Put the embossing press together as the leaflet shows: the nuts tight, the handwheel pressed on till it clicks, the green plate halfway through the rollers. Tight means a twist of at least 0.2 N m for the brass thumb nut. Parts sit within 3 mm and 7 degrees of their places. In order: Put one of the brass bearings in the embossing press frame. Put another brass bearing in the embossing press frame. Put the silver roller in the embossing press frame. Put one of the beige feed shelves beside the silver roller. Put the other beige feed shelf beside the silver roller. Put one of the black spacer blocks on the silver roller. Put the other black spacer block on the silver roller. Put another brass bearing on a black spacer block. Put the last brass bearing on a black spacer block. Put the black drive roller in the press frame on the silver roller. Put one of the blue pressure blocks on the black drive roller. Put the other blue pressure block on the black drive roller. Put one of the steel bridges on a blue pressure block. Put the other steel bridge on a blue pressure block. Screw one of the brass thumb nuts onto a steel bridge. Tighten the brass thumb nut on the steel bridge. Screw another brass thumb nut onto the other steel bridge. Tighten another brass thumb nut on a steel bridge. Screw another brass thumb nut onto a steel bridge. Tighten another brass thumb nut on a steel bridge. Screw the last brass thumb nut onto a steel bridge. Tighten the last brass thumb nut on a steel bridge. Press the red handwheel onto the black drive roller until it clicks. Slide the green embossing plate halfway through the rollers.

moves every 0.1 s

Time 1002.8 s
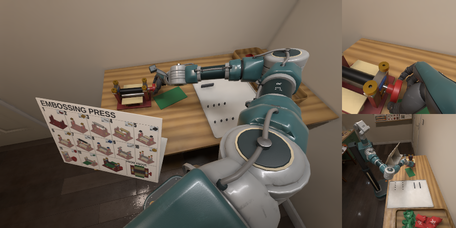C559 R478628365450587494489501599033t516513624i516577625m506545562r490543556l478542551e580562320 E464558

hold
hold
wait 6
R500498499
R501498499
hold
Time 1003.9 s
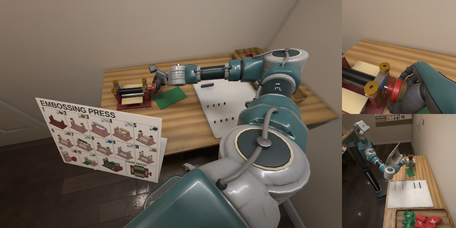C559 R477628365449586494489501599033t516513624i516577625m506545562r490543556l478542551e580562320 E464558

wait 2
Rt501512499i501489499
Rt499500500i500499500
Rt500499500i500501500
Rt500498500i500501500
Rt500498500i500502500
Rt500498500i500502500
Rt500494500i500508500m500499504r500498504l501498502
Rt500496500i500507500m500499506r500499503l500499503
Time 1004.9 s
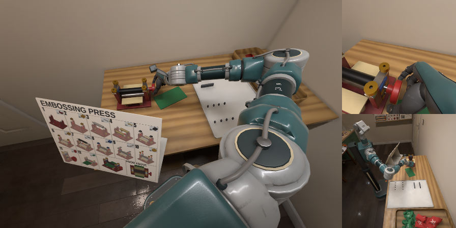C559 R477628366449586494489501599043t516507625i515585626m506544565r490542558l478541552e580562320 E464558

Rm500500507r500498507l501498505
Rm500500506r500500504l500499504
Rt499500500m500500506r500500504
Rt499501500r500500502l500500502
R500490498r500500502
